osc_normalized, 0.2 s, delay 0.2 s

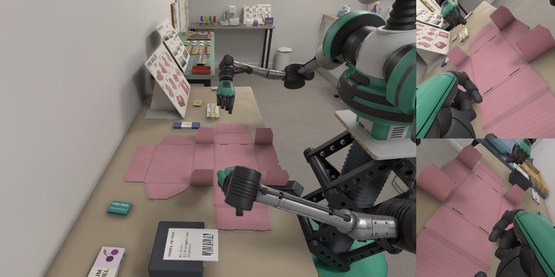R 461 -241 80, 0 18 -98, 0 98 18, 28, tips 16 17 107, 16 77 108, 6 44 74, -10 40 66, -21 40 59. L 463 251 82, 1 -18 -98, 0 98 -18, 29, tips 16 -16 107, 16 -77 108, 6 -44 74, -10 -40 66, -21 -39 59. Base. Camera 530 701 560, 2 -84 -55, -100 -2 0

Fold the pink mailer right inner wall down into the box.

[-0.017, -0.017, -0.207, 0.000, 0.000, 0.000, 0.40, 0.000, 0.000, 0.000, 0.000, 0.000, 0.000, 0.000, 0.000, 0.000, 0.000, 0.000, 0.000, 0.000, 0.000, 0.000, -0.013, 0.015, -0.211, 0.000, 0.000, 0.000, 0.39, 0.000, 0.000, 0.000, 0.000, 0.000, 0.000, 0.000, 0.000, 0.000, 0.000, 0.000, 0.000, 0.000, 0.000, 0.000, 0.000, 0.000, 0.000]
